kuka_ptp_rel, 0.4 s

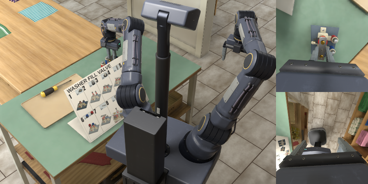R joints -14 14 11 86 -21 89 27, 418 -152 364, 0 0 -100, 0 -100 0, 110. L joints 15 51 -55 65 31 65 125, 455 584 95, 0 0 -100, -11 99 0, 23. Torso joints 585. Base. Camera -909 -441 1383, 62 39 -68, 51 -86 -2

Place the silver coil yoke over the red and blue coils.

L: PTP_REL {A1 0.19, A2 0.25, A3 0.04, A4 -0.23, A5 -0.02, A6 0.13, A7 0.06}
L: GRIP(38.4)
